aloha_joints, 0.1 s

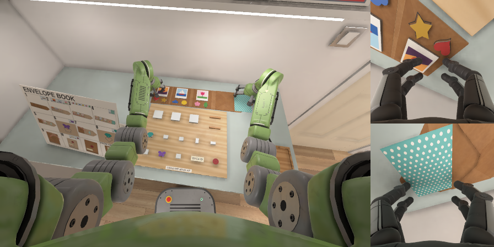R joints 18 19 23 68 156 104 62, 659 -351 31, 43 1 -90, 33 93 17, 87, tips 18 -52 146, 18 52 146, -18 51 146, -18 -51 147. L joints -2 27 20 60 149 100 86, 707 177 28, 40 -1 -92, -38 91 -18, 40, tips 19 28 147, 18 -28 146, -18 -28 146, -18 28 146. Torso joints 678. Base. Head 0 60. Camera 99 -1 688, 50 0 -87, 0 -100 0
[-0.030, 0.467, 0.356, 1.042, 2.604, 1.751, 1.498, 0.32, 0.019, 0.028, 0.147, 0.018, -0.028, 0.146, -0.018, -0.028, 0.146, -0.018, 0.028, 0.146, 0.319, 0.338, 0.403, 1.187, 2.717, 1.813, 1.082, 0.69, 0.018, -0.052, 0.146, 0.018, 0.052, 0.146, -0.018, 0.051, 0.146, -0.018, -0.051, 0.147, 0.678, 0.000, 0.000, 0.000, -0.001, 1.050]

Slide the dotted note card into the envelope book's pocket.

[-0.028, 0.464, 0.346, 1.040, 2.619, 1.733, 1.506, 0.35, 0.019, 0.031, 0.148, 0.018, -0.028, 0.146, -0.018, -0.028, 0.146, -0.018, 0.028, 0.146, 0.329, 0.348, 0.390, 1.186, 2.751, 1.795, 1.162, 0.68, 0.018, -0.051, 0.146, 0.018, 0.052, 0.146, -0.018, 0.051, 0.146, -0.018, -0.051, 0.147, 0.677, 0.000, 0.000, 0.000, -0.001, 1.048]
